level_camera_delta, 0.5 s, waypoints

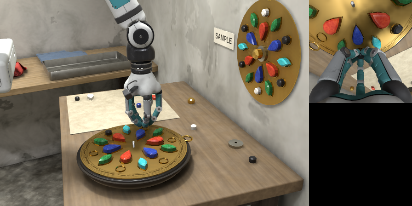R -44 402 848, 0 100 0, -28 0 96, 15, tips 0 -14 147, 14 -4 147, 10 13 147, -9 13 147, -14 -4 148. Base. Camera 470, -1 38 93, 100 3 0

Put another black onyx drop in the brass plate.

R502504497499500499486t500505497i492503496m495493496r505494497l508503496 B500500500
